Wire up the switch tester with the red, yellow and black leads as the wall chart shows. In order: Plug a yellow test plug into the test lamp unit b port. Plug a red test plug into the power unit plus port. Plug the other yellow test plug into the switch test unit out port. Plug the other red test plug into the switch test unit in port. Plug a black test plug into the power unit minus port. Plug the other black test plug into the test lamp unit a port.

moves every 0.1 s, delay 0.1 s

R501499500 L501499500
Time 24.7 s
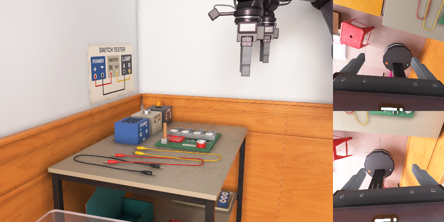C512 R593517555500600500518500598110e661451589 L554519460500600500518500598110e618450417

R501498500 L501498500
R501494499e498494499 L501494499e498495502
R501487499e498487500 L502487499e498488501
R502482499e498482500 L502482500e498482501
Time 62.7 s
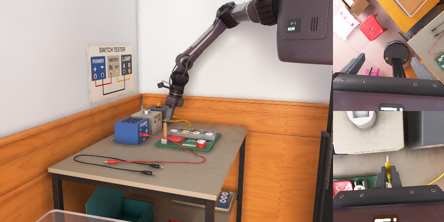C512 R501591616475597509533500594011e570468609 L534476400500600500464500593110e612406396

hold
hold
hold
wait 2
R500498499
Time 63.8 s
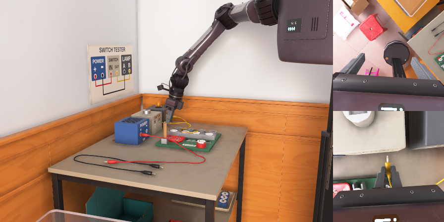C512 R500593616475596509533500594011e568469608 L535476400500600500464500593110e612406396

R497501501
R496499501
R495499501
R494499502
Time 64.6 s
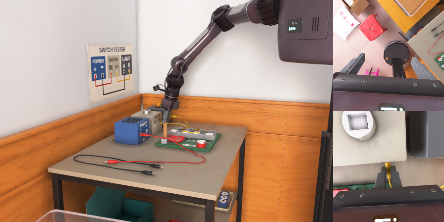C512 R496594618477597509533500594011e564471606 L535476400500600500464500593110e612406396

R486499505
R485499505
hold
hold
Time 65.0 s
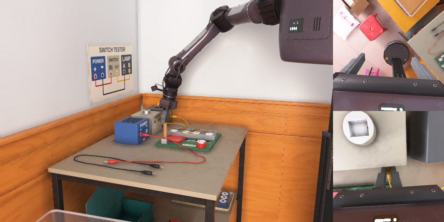C512 R495594618478597508533499594011e562473605 L535476399500600500464500593110e611406397

R495499502
R500499500
R502499499
R502499498
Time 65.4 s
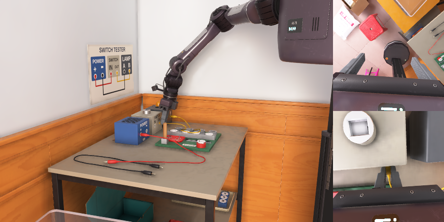C512 R495594618477597509533499594011e563472606 L534476400500600500464500593110e611406397

hold
hold
hold
hold
R502498498500500500513
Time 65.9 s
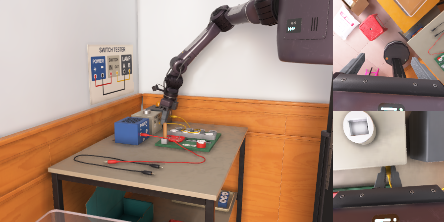C512 R495594618476597509534499594011e563472606 L534476400500600500464500593110e612406396

hold
hold
hold
hold
hold
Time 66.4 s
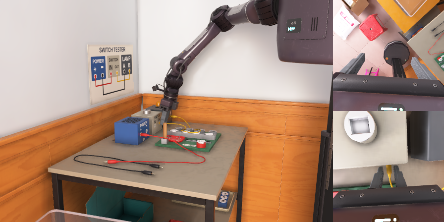C512 R495594618476597509534499594024e564471606 L535476400500600500464500593110e612406396

R503493500500500500510
R506481499 L501500500
R510470492501499502500
R514465481502498503500e533488511
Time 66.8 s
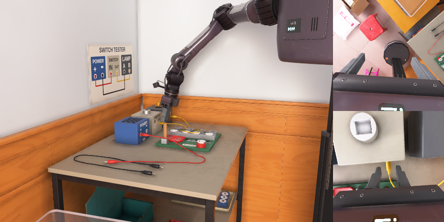C512 R496589618476597509533499594034e567470607 L534476400500600500464500593110e612406396

R508470470502498503500
R494482460502497503500
R483492454501495502500
R477498452500495501500
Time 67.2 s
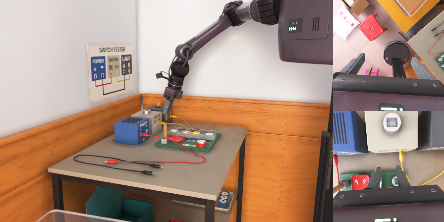C512 R497578603470595511529498596034e576466610 L535475400500600500464500593110e612406396

R477500453500496500500
R478499454499495500500
R480498454499495500500
R480498454500496500500
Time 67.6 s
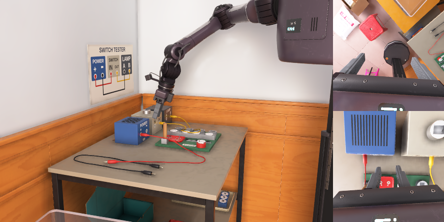C512 R485578580470595508521499598034e562471605 L534476400500600500464500593110e612406396

R479499453500496500500
R477499453499495501500
R477500454499495500500e466507477
R478499454500495500500
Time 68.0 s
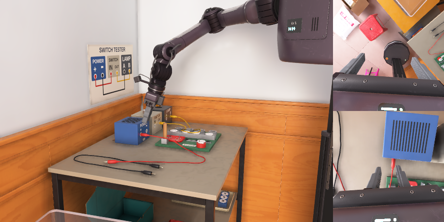C512 R477578561469595505515500599034e552474599 L535476400500600500464500593110e612406396

R479498454500495501500
R480499454500496500500
R479498454500496500500
R478498453499495500500
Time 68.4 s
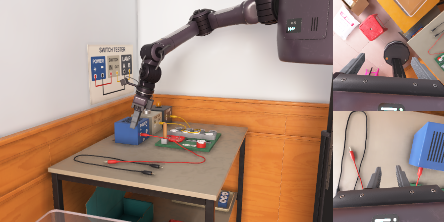C512 R467578541469595503508500600034e538477587 L535476400500600500464500593110e612406396

R479501454499495500500
R479504455500495499500e474507455
R482513459500496497500e477510451
R486523465500497496500e482516449
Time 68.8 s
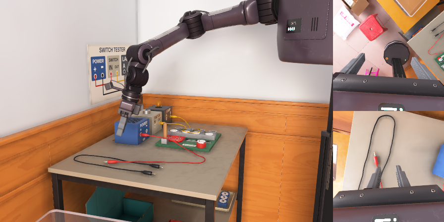C512 R456581518471596500500500600034e525482565 L534476400500600500464500593110e612406396

R492528476501498497500e488518454
R496523487500499499500
R499514495
R501506500
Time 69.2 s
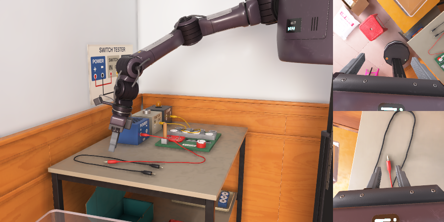C512 R453592511475597500498500600034e522488553 L534476399500600500464500593110e612406396

R501500500
hold
hold
hold
